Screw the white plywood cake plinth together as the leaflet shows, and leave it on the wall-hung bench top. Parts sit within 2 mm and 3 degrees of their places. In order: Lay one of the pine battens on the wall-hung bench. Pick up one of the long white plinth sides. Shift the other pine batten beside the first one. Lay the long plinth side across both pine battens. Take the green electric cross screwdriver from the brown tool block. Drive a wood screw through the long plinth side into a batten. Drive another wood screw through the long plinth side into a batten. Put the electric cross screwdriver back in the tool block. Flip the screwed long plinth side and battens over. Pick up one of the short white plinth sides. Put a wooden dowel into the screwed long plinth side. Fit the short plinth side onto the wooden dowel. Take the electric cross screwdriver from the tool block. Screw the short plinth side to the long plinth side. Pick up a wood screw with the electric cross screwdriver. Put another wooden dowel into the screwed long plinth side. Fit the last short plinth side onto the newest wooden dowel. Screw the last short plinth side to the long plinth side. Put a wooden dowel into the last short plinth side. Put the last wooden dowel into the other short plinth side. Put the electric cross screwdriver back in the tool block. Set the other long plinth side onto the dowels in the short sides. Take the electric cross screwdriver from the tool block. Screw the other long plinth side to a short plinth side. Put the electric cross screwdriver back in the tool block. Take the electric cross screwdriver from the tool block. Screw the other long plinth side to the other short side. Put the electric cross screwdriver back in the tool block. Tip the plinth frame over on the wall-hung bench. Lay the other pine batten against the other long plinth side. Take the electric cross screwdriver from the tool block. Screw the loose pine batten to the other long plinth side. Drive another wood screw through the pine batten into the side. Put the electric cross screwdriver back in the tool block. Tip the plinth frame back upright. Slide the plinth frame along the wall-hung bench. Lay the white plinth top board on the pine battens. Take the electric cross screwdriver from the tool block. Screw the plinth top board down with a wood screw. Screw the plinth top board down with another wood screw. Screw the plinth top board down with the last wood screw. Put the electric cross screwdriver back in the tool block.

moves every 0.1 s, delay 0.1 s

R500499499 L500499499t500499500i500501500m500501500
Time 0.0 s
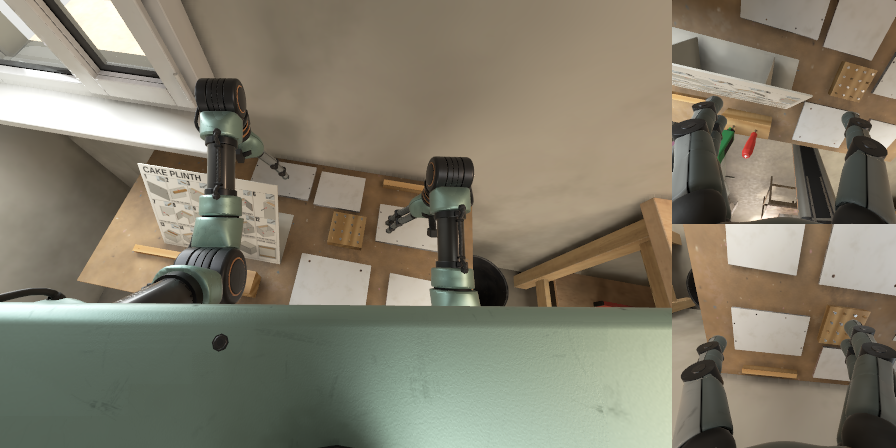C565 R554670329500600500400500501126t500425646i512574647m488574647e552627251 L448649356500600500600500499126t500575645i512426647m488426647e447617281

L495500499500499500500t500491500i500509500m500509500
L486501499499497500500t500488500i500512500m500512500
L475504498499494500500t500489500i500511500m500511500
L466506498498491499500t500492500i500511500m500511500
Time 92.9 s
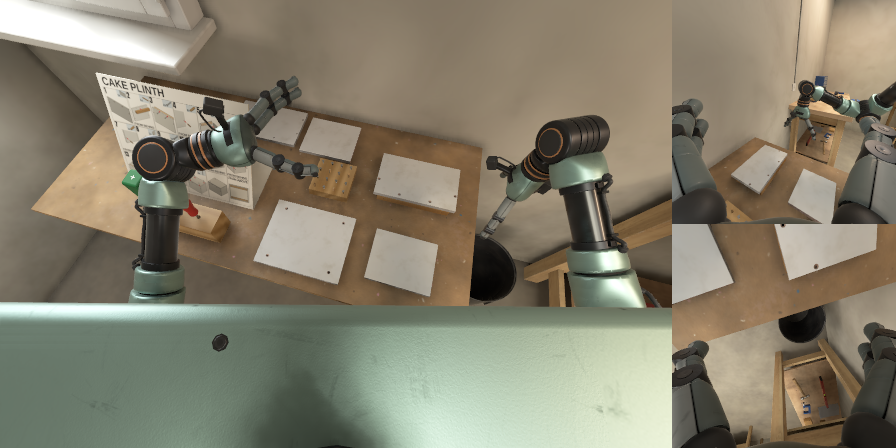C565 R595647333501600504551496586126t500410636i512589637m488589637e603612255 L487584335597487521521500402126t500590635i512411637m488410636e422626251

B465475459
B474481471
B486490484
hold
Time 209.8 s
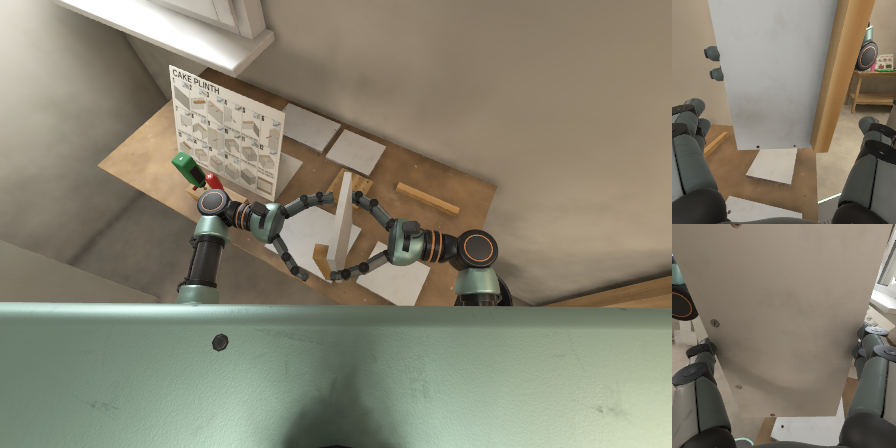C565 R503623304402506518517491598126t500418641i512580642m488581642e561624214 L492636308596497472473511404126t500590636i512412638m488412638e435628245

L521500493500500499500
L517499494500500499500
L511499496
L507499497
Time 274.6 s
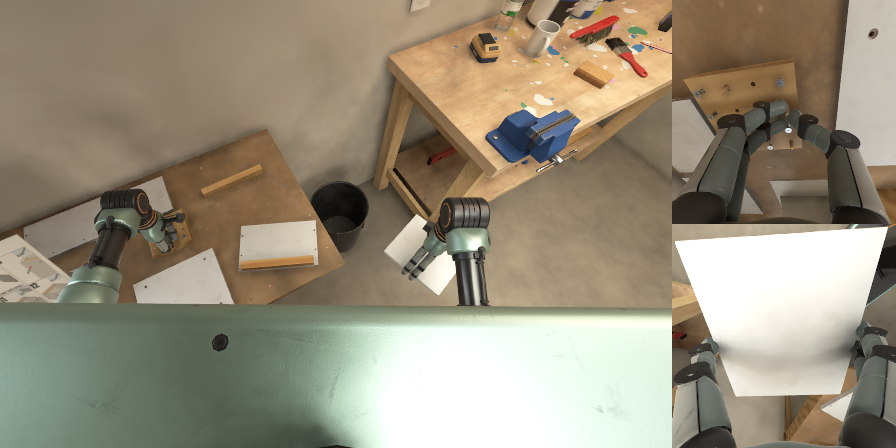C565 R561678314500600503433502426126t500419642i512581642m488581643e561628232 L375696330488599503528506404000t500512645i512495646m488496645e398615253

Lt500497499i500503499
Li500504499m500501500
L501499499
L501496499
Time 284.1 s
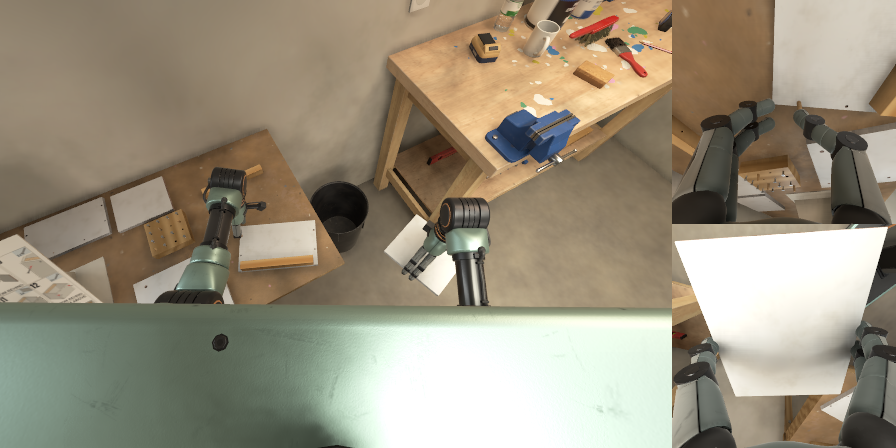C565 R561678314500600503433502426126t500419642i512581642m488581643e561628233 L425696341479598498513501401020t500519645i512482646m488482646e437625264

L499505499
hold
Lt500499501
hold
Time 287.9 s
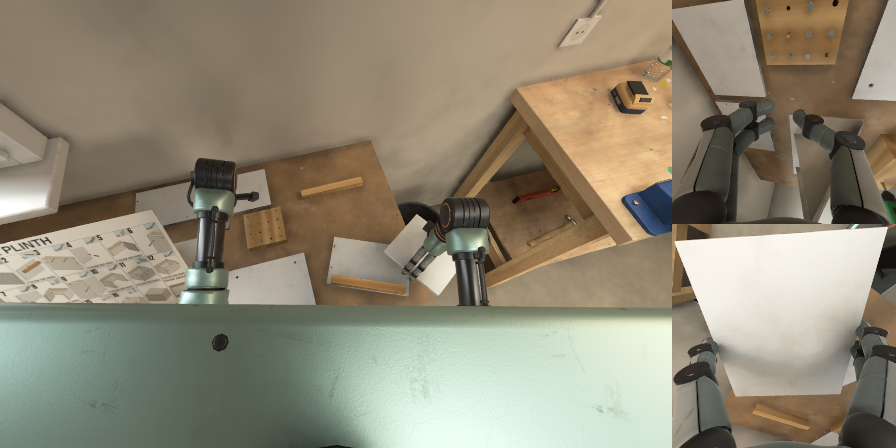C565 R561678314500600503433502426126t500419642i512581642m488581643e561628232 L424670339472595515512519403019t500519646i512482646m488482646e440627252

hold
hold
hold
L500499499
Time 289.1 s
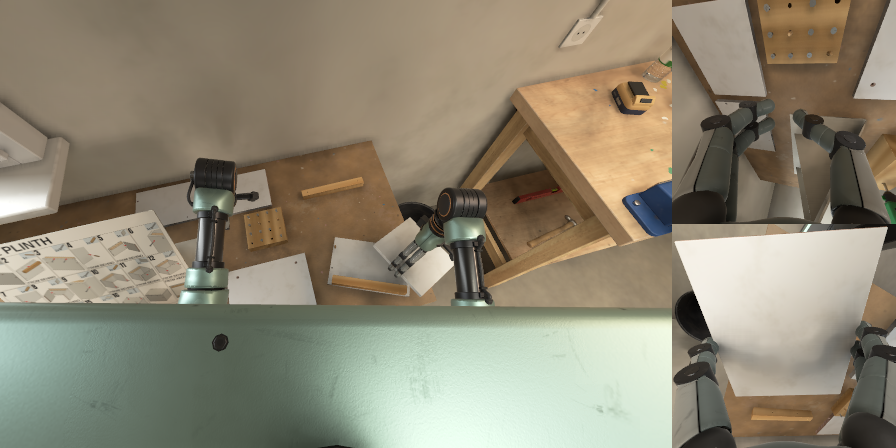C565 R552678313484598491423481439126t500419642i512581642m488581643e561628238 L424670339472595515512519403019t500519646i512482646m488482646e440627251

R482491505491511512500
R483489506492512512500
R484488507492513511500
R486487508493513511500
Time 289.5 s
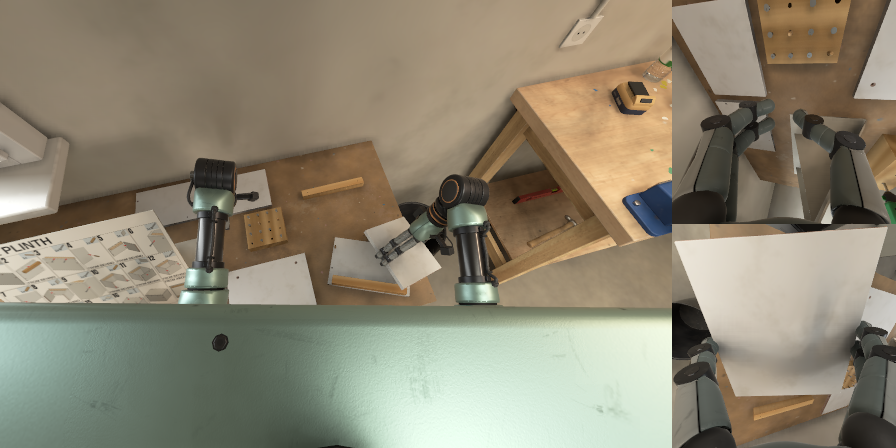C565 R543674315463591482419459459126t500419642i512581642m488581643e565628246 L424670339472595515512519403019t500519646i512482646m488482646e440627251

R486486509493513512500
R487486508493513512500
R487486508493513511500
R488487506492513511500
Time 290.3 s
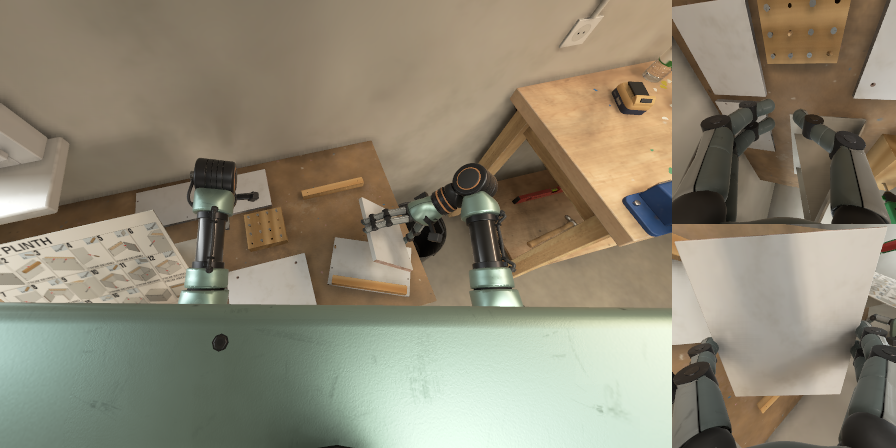C565 R532664322431571483428430499126t500419642i512581642m488581643e571626252 L424670339472595515512519403019t500519646i512482646m488482646e440627251

R489491501489511510500
R489493500488510510500
R489494498488510509500
R489494498488510509500
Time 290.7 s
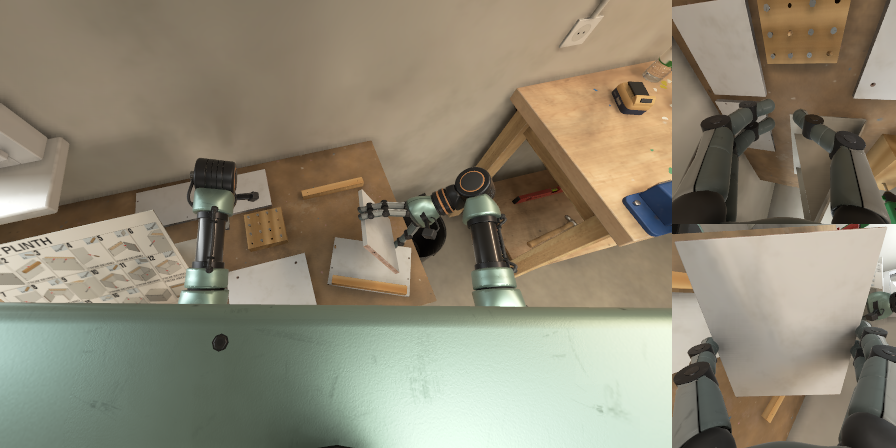C565 R527661322419557484441423523126t500419642i512581642m488581643e573626252 L424670339472595515512519403019t500519646i512482646m488482646e440627251

R490495497487509509500
R490496497486509509500
R492497497489507507500
R496498498494504504500
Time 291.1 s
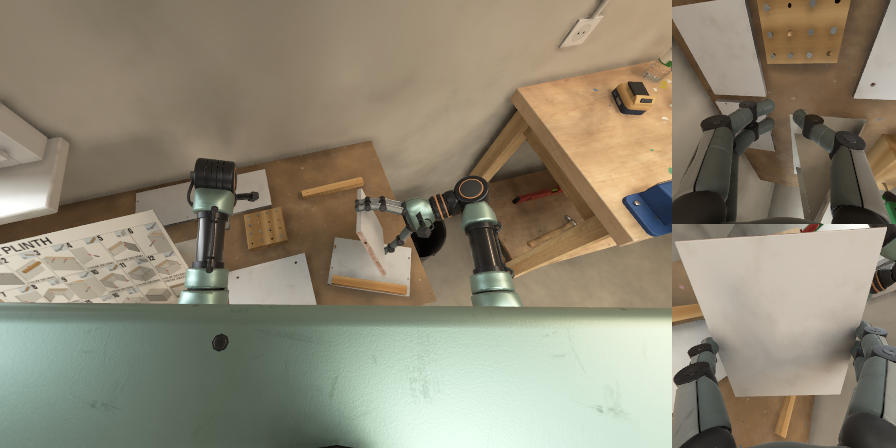C565 R522659322411543486456423546126t500419642i512581642m488581643e572626251 L424670339472595515512519403019t500519646i512482646m488482646e440627251

hold
R500499499
hold
R498499499498501501500
R494498497492504504500
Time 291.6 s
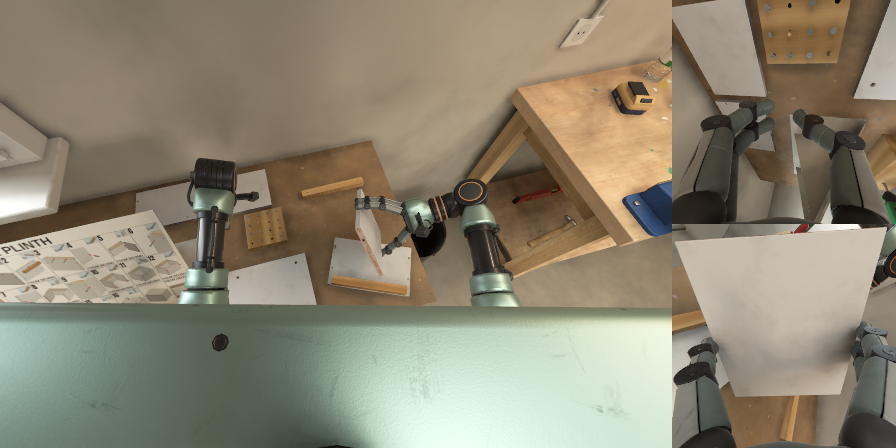C565 R522659321409540486459424550126t500419642i512581642m488581643e572626250 L424670339472595515512519403019t500519646i512482646m488482646e440627251

R490499496487507507500
R489500495485507508500
R490500495485507508500
R490500495485507508500
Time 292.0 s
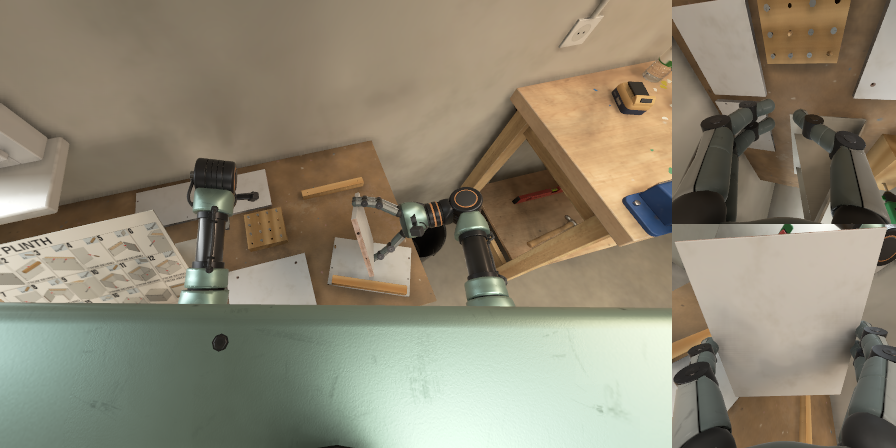C565 R518659320405529488471431566126t500419642i512581642m488581643e571627249 L424670339472595515512519403019t500519646i512482646m488482646e440627251

R490502495485507507500
R490503495484507507500
R489503494484507507500
R489504494485507507500
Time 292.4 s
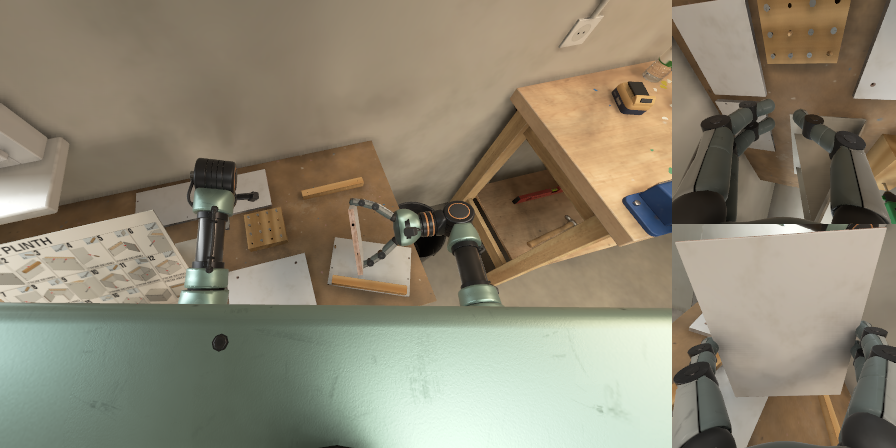C565 R513660319402516493485446583126t500419642i512581642m488581643e568627247 L424670339472595515512519403019t500519646i512482646m488482646e440627251

R489506494485507506500
R489507494484507506500
R489508493484507506500
R489508494485507505500
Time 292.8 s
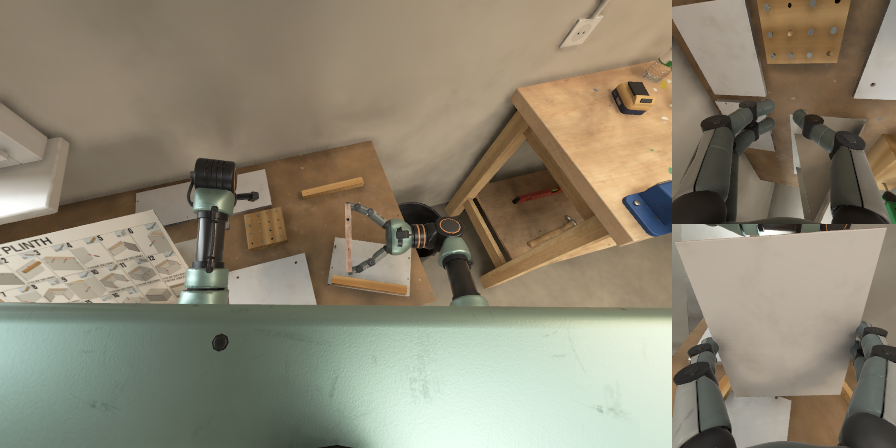C565 R508663317400505502500469595126t500419642i512581642m488581643e564628243 L424670339472595515512519403019t500519646i512482646m488482646e440627251

R490509494486507504500
R491509495488506503500
R492509495490506503500
R493508496491505502500
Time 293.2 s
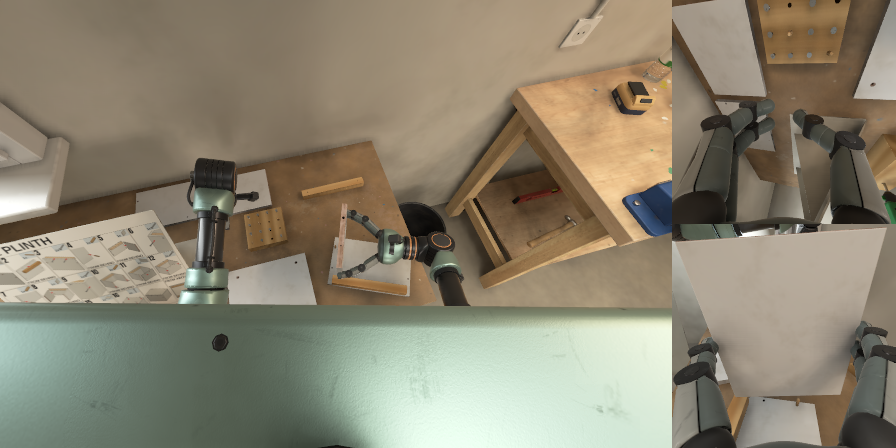C565 R505667315400501510509486599126t500419642i512581642m488581643e562628240 L424670339472595515512519403019t500519646i512482646m488482646e440627251

R495507497492505501500
R496506497494504500500
R497505497496503500500
R498503498497502500500
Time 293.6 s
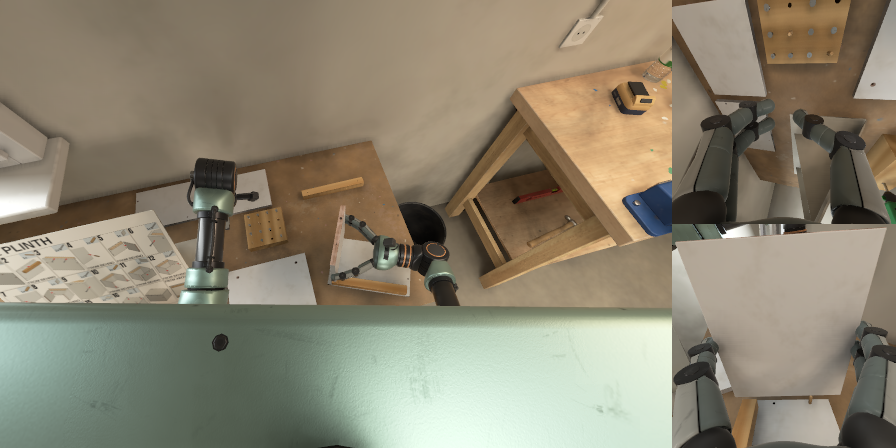C565 R502670314401501516516497599126t500419642i512581642m488581643e560628237 L424670339472595515512519403019t500519646i512482646m488482646e440627251

R499501499
R500500499499501500500
hold
hold
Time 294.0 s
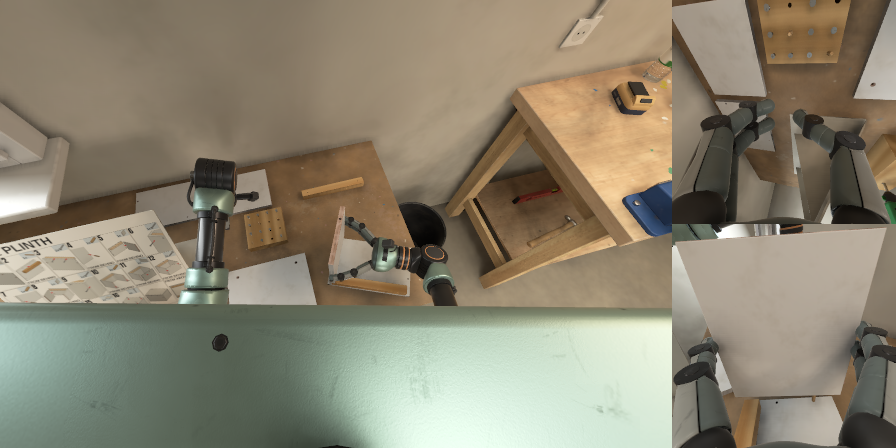C565 R502671314402502518518500598126t500419642i512581642m488581643e559628236 L424670339472595515512519403019t500519646i512482646m488482646e440627251

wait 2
R499500499501500501500
R498502500
R498504500501499501500
R498505500
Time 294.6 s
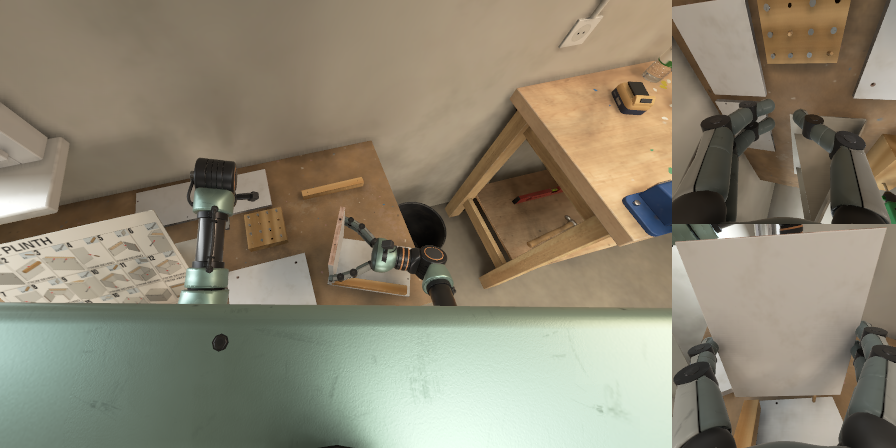C565 R502672314402501518518499598126t500419642i512581642m488581643e559628237 L424670339472595515512519403019t500519646i512482646m488482646e440627252

R498505500
R498505500501500501500
R498504500
R498503500
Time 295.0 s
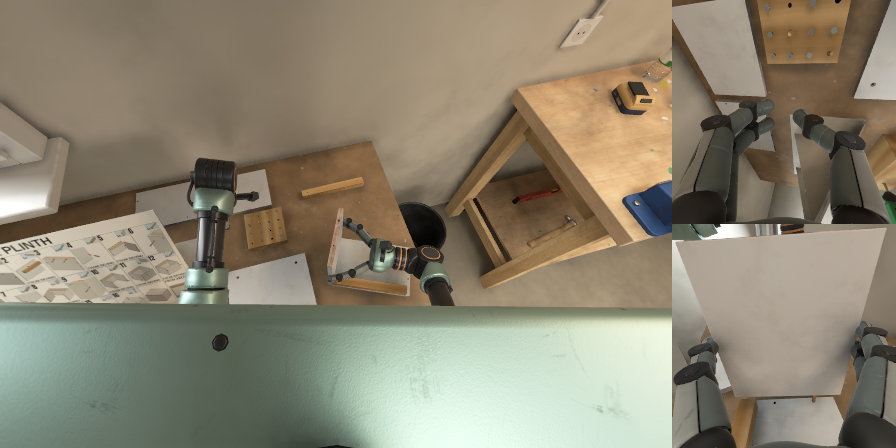C565 R501674315402499517517498598126t500419642i512581642m488581643e558628240 L424670339472595515512519403019t500519646i512482646m488482646e440627251

hold
R500501499
hold
hold
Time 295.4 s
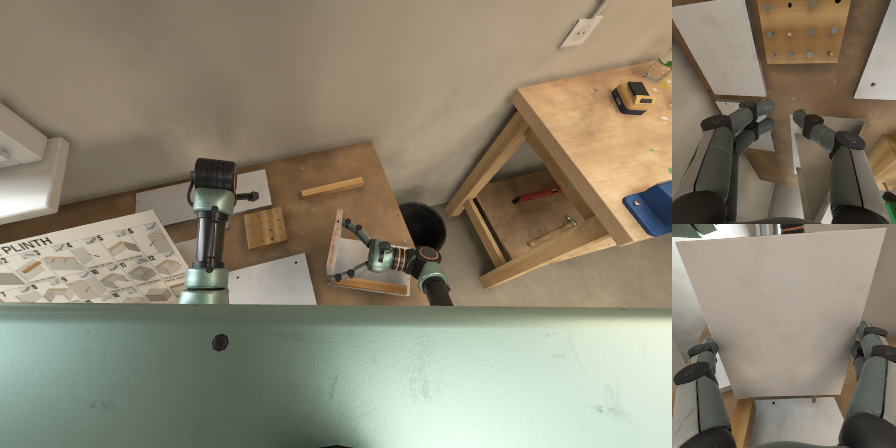C565 R500676315402499517517498598126t500419642i512581642m488581643e558628241 L424670339472595515512519403019t500519646i512482646m488482646e440627251

hold
R500499500
R499501502499499500500
R498502503498499499500
R498502502
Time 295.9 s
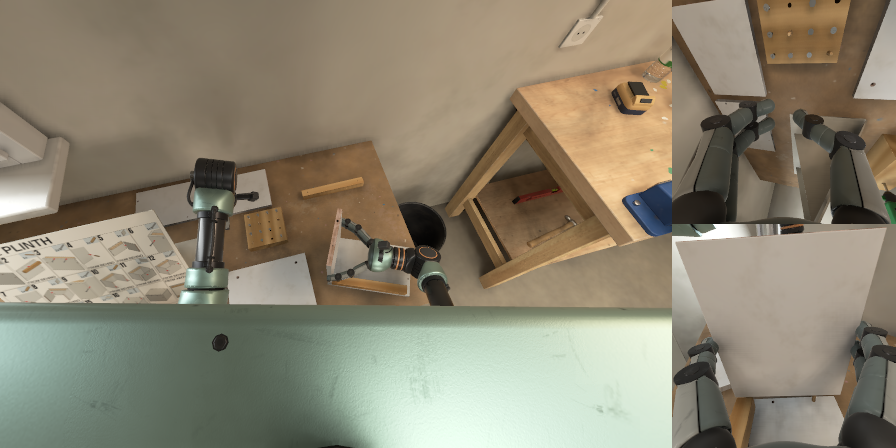C565 R500676316401499516516499599126t500419642i512581642m488581643e558628243 L424670339472595515512519403019t500519646i512482646m488482646e440627252

R498502500
R498501499
R499500500
R499500500
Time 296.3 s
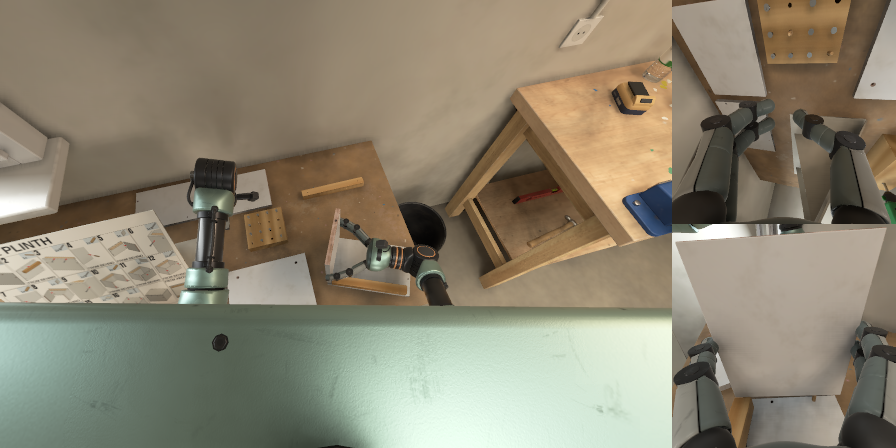C565 R499678316401500516516500599126t500419642i512581642m488581643e558628244 L424670339472595515512519403019t500519646i512482646m488482646e440627251

R499500500
hold
R500500499
R500500499
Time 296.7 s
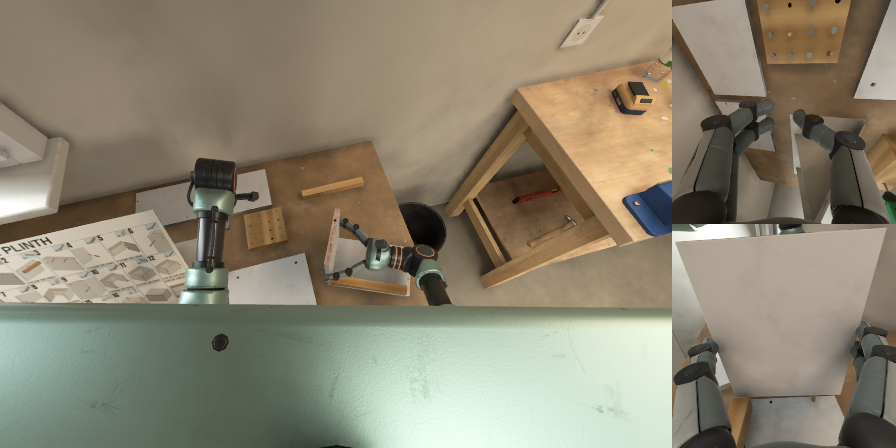C565 R499678316401500516516500599126t500419642i512581642m488581643e557628245 L424670339472595515512519403019t500519646i512482646m488482646e440627251

R500500499
R500500499
R500500499
R500500499
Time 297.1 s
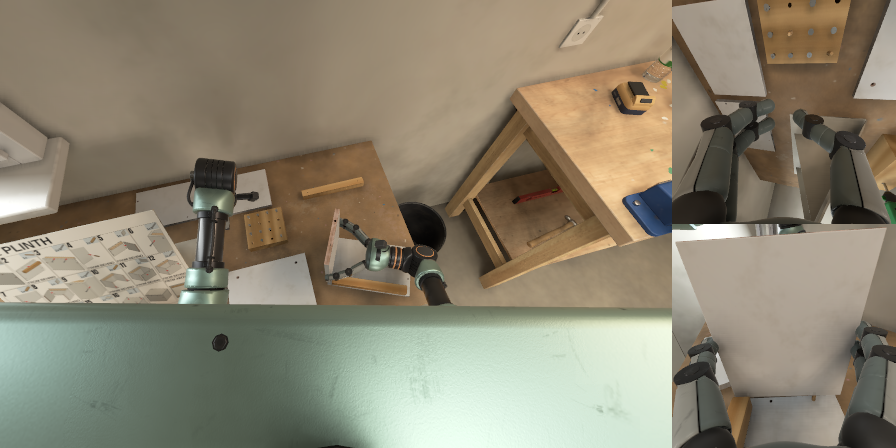C565 R499679316401500516516500599126t500419642i512581642m488581643e557628245 L424670339472595515512519403019t500519646i512482646m488482646e440627251

R500500499
R500500499
R500500499
R500500499
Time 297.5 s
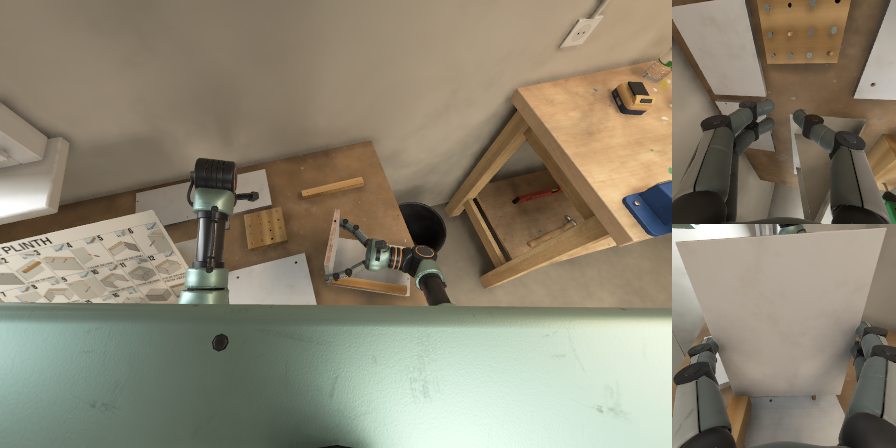C565 R499679316401500516516500599126t500419642i512581642m488581643e557628246 L424670339472595515512519403019t500519646i512482646m488482646e440627251

R500501499
hold
R500501499
hold
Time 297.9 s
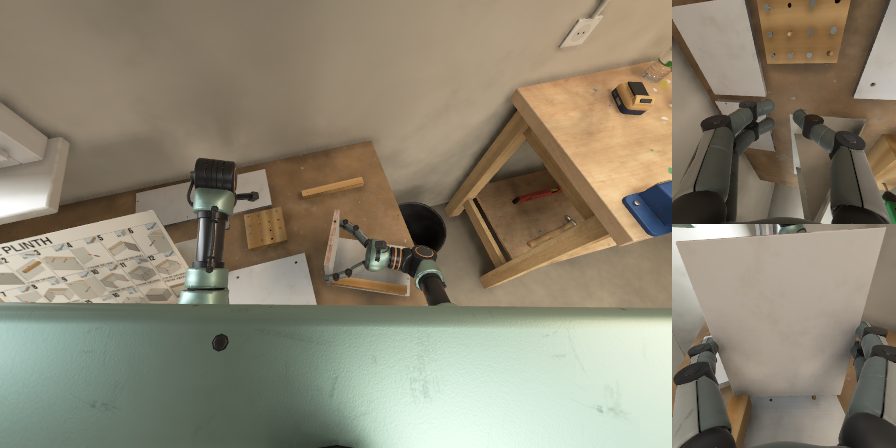C565 R499679316401500516516499599126t500419642i512581642m488581643e557628246 L424670339472595515512519403019t500519646i512482646m488482646e440627252

hold
R500501500
hold
hold
R500499499
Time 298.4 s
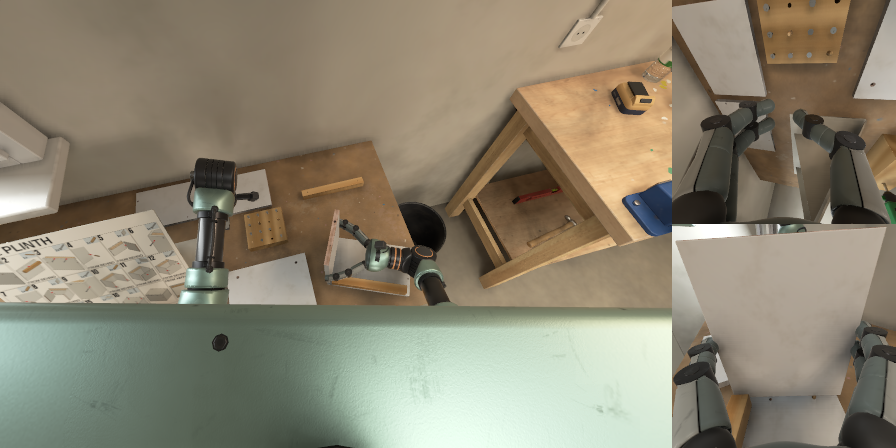C565 R499680316401500516516499599126t500419642i512581642m488581643e557628247 L424670339472595515512519403019t500519646i512482646m488482646e440627252

hold
hold
hold
hold
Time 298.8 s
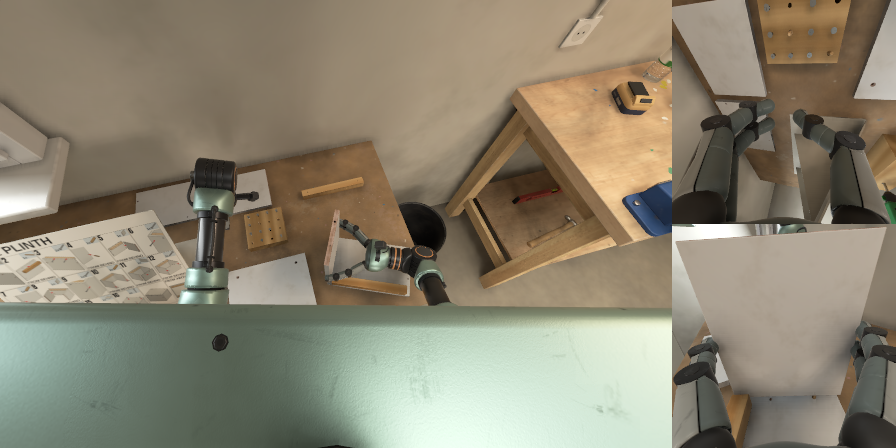C565 R499680316401500516516500599126t500419642i512581642m488581643e557628246 L424670339472595515512519403019t500519646i512482646m488482646e440627252

hold
Rt500522507i500482506m500484506
Rt500502501i500498501m500499501
Rt500499499i500501499m500501499
Rt500498498i500503498m500502498
Rt500497498i500503497m500503497
Rt500492494i500507495m500507495
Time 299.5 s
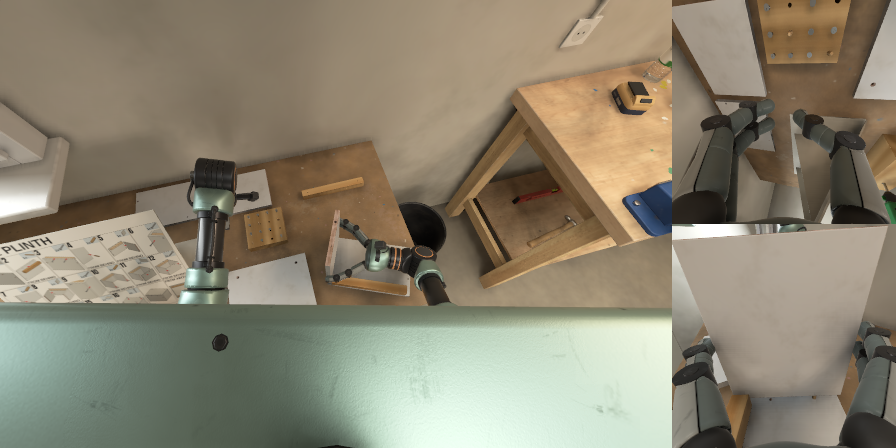C565 R499680316401500516516500599126t500416640i512584640m488584641e557628246 L424670339472595515512519403019t500519646i512482646m488482646e440627251

Rt500491494i500508494m500508494
Rt500495496i500505497m500504497
Rt500499499i500501500
Rt500501501m500499501
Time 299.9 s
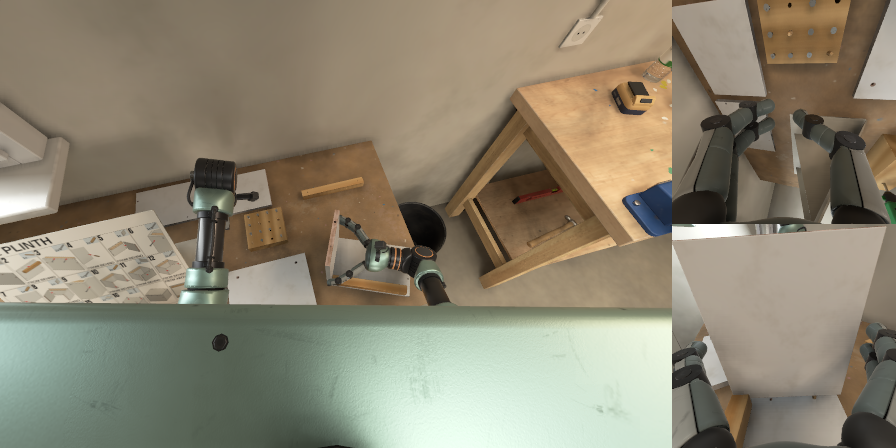C565 R499680316401500516516500599126t500409635i512590636m488590636e557628246 L424670339472595515512519403019t500519646i512482646m488482646e440627251

Rt500501501
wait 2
R508499498
R517499497
R523500495
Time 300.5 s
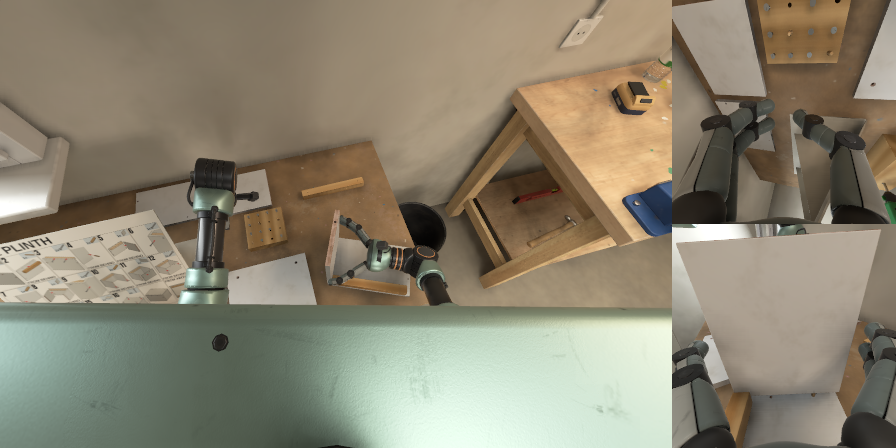C565 R502680316401500516516500599126t500410636i512589637m488589637e560628246 L425670339472595515512519403019t500519646i512482646m488482646e441627251

R524499495
R520499496
R512499497
R506500498
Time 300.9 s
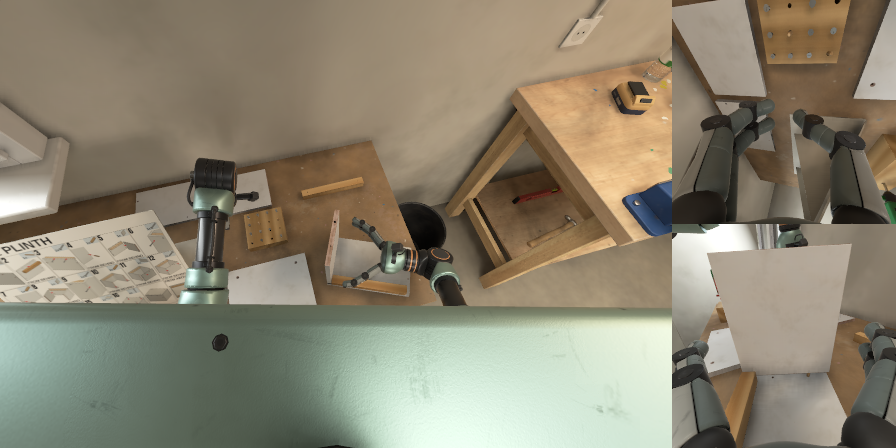C565 R510680315401500516516500599126t500410636i512589637m488589637e563628245 L424670339472595515512519403019t500519646i512482646m488482646e440627252

hold
R500499499
hold
B500499501
B500493508
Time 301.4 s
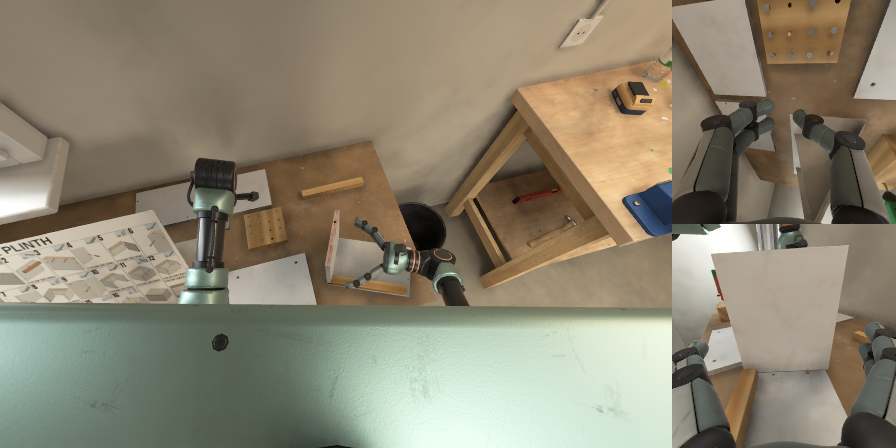C565 R511680314401500516516500599126t500410636i512589637m488589637e565628245 L424670339472595515512519403019t500519646i512482646m488482646e440627252

B500482520
B501469534
R504499499500500501500 B502456548
B503447558
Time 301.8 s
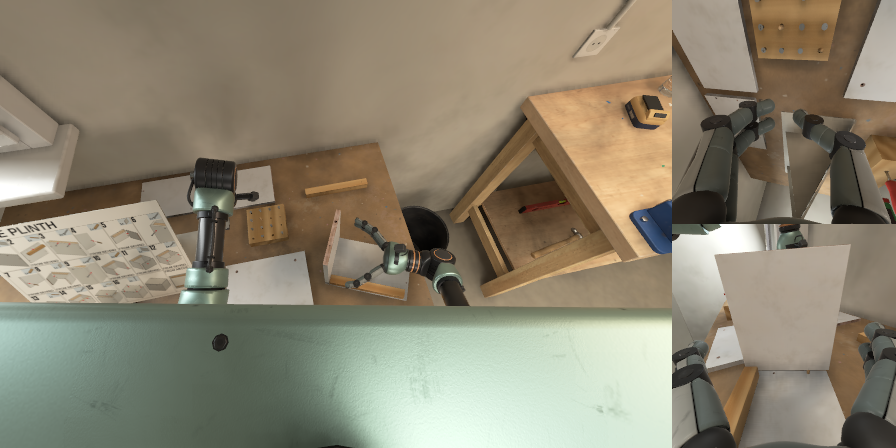C565 R512680314401500516516500599126t500410636i512589637m488589637e567628245 L426670339472595515513519403019t500519646i512482646m488482646e443627252

B504440566
B504436572
B504438571
B504439569
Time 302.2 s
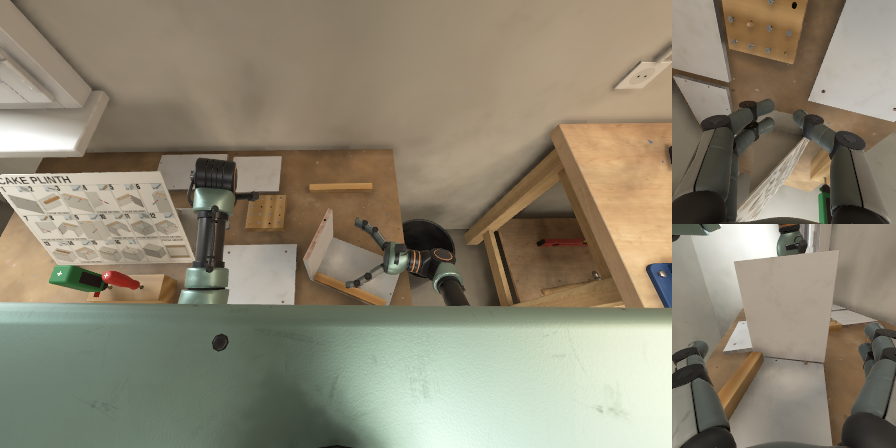C565 R510680315401500516516500599126t500410636i512589637m488589637e564628245 L424670339471595515512519403019t500519646i512482646m488482646e439627252

B504443565
B503452554
B502462543
B501474529
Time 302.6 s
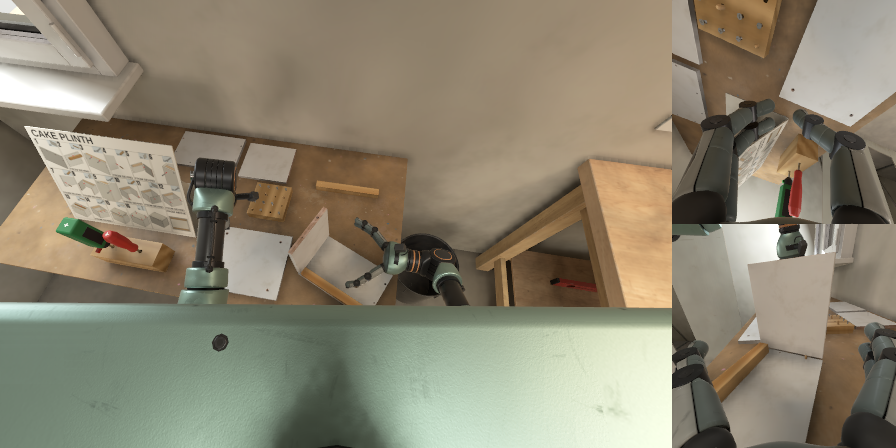C565 R510680315401499516516500599126t500410636i512589637m488589637e561628244 L424670339471595515512519403019t500519646i512482646m488482646e437627253

R496499499 B500487515
hold
hold
hold
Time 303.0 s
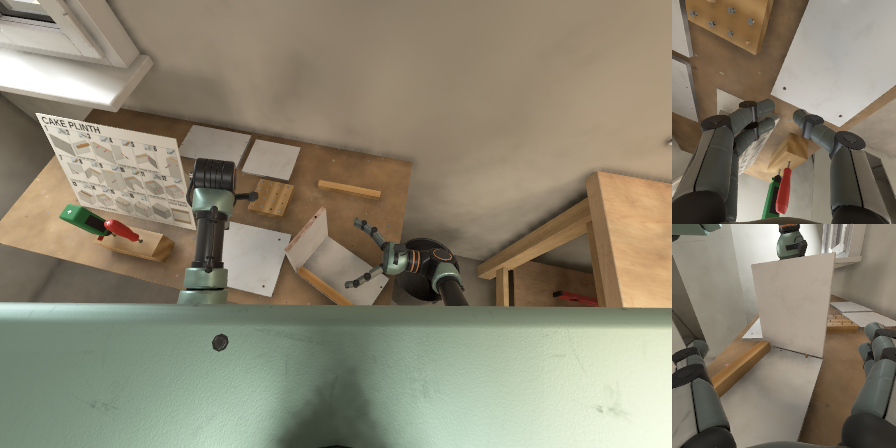C565 R510680314401500516516500599126t500410636i512589637m488589637e564628245 L424670339472595515512519403019t500519646i512482646m488482646e440627251

hold
hold
L494498504500503501500t500506499i500495500m500494500
L484497509499505501500t500514499i500486500m500486500
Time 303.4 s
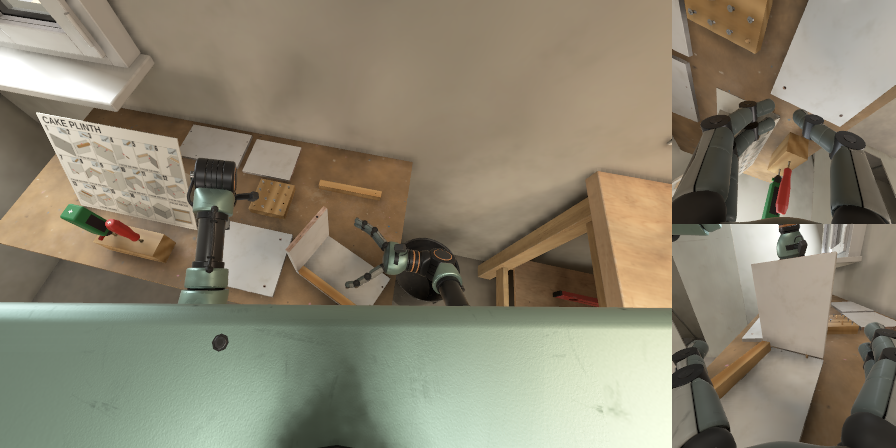C565 R510680314401500516516500599126t500410636i512589637m488589637e564628245 L424670339472595515512519403019t500519646i512482646m488482646e440627251

L473493514499508502500t500518499i500482500m500482500
L465489517499511502500t500514500i500486500
R499499499 L459484518499513502500
L455479517499514501500
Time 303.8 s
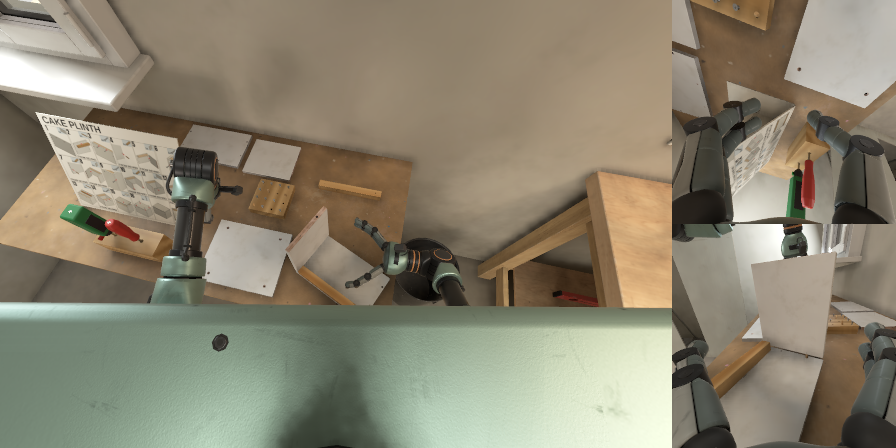C565 R511680314401500516516500599126t500410636i512589637m488589637e565628245 L412667345471594517498517401053t500536645i512465646m488466647e430626256

L452475513498515500500
L451473508497515500500
L450473503496514500500
L450474497494513499500
